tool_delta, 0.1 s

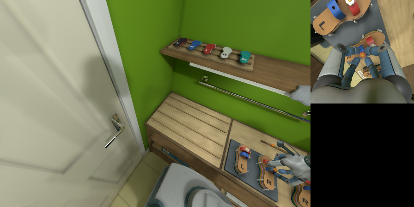R 625 627 79, 0 100 1, 95 1 -32, 27, tips 0 -23 157, 23 0 157, 0 23 157, -23 0 157. Base. Camera 1497, 0 77 64, 100 0 0

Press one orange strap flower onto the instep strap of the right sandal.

R500500499500500500501t500500500i499500499m500500500r499500500 B500500500
